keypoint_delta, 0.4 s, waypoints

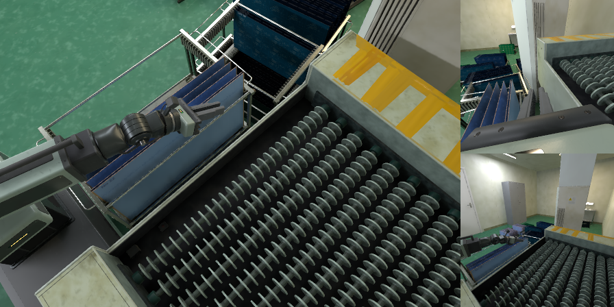R -58 850 522, 78 40 48, 58 -18 -79, 12. Camera 1737, -2 91 40, 100 2 0

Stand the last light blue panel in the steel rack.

R544485436500497527549448423
